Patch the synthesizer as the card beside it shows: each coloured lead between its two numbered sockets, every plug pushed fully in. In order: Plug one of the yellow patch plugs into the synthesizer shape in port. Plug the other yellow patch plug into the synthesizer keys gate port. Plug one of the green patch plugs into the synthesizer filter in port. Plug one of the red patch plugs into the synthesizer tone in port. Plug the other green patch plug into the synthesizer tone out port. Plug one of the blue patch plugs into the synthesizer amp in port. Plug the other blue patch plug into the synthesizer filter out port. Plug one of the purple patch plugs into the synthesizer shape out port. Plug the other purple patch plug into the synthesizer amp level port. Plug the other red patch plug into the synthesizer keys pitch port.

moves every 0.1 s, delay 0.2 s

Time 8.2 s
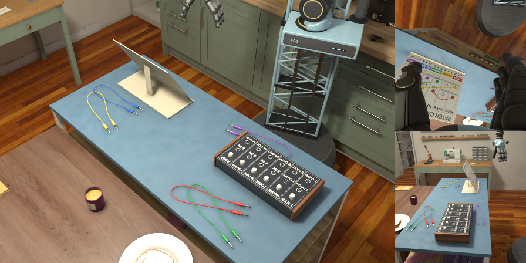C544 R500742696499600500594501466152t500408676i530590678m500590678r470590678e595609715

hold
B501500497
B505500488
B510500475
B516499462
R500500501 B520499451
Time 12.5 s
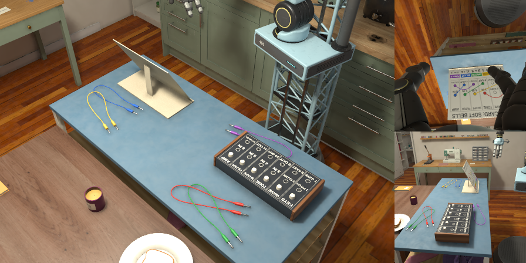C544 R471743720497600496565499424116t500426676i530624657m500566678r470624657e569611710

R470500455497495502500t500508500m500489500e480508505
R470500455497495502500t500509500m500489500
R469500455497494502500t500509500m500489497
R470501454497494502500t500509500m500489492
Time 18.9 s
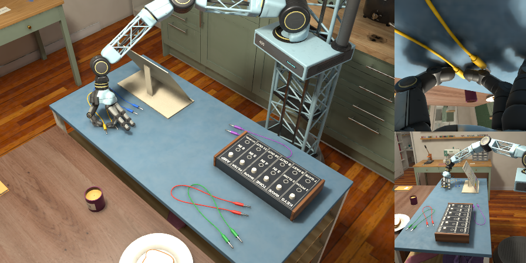C544 R392823594500591459598491481013t500479659i530622659m500515661r470623658e480710678

Rt500517489i500497502m500474481r500496503
Rt500521487i500494505m500471478r500493506
Rt500521486i500493505r500494505
Rt500524484i500495504m500470479r500495503
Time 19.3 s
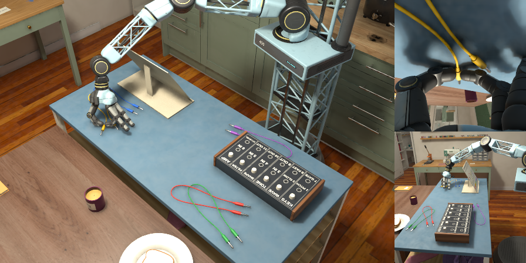C544 R392823594500591459598491481005t500480658i530616664m500509657r470616665e480710678

Rt500525483i500496503m500470479r500496503
Rt500526481i500496502m500469478r500496502
Rt500527480m500468477r500494504
hold
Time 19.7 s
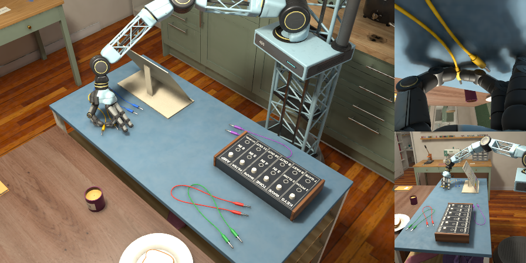C544 R392823594501591459598491481004t500481659i530612668m500508658r470610669e480710678

Ri500498502m500468475r500494503
Rt500526479r500497502
Rr500497501
Rm500468475r500497502
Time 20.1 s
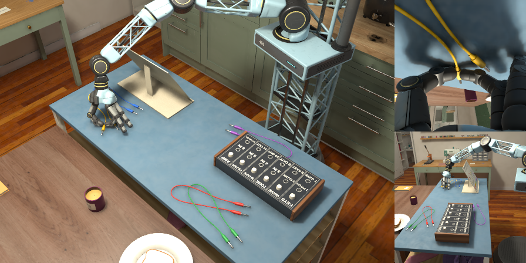C544 R392823594501591459598490481004t500482660i530611669m500509658r470603673e480711678

hold
Rm500468476r500497501
Rr500499500
R500501500
R499494500500499501500t500526478r500497501
R499484500501499501500
R499469499503497501500
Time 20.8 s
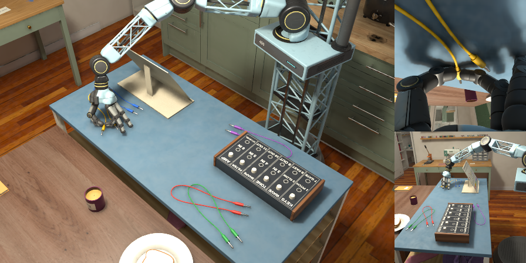C544 R392822594501591459598490481004t500481660i530611669m500509659r470600674e480710678

R502457498506495500500i500498501r500497501
R509452495509492499500
R518453491510491499500i500498501m500468477
R531461486511490499500i500496502e511462482
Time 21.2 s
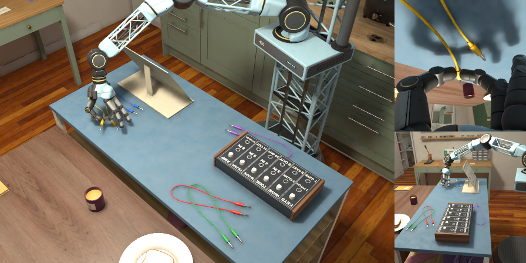C544 R392809594502593464599492486004t500482660i530607671m500509659r470595676e482699674

R541470482512490499500e513462480
R547478479513490500500t500527477i500496502
R549481478512490500500i500496502
R550483478512490500500
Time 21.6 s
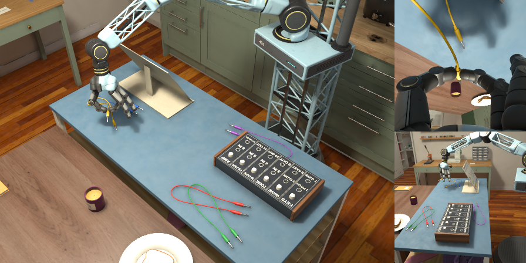C544 R405795589507598479600493498004t500481660i530603673m500508659r470594676e487683667

R550486479512490501500i500496502
R551488477512490501500
R552488477512490501500
R551489478512490502500
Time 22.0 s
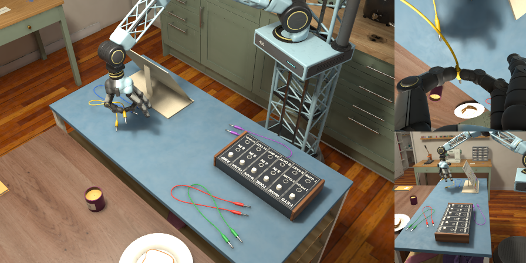C544 R426788580506600496599495511004t500482660i530599675m500508659r470594676e496669656

R551490478512490502500t500527476i500498500m500469477
R552491478512491502500
R551491478512491503500i500498501
R552492477511491503500
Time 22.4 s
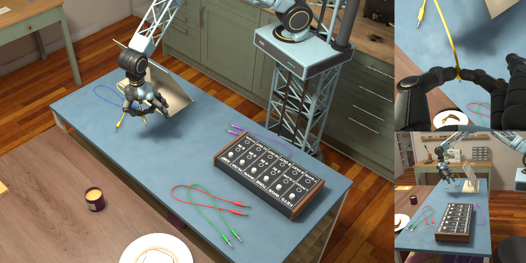C544 R447784572502599513597495524004t500482660i530596676m500509659r470594676e506659644

R552492477511490504500
R551493478511490504500e524490468
R552493478511491504500e524492468
R552494478511491505500e526494467
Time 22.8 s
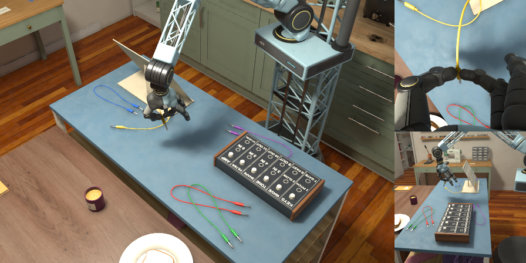C544 R468781563493596527593496536004t500482660i530595676m500509659r470594676e517653631

R552494478511491505500
R553494478510491506500
R552494478510491506500
R552495479510490506500m500469478
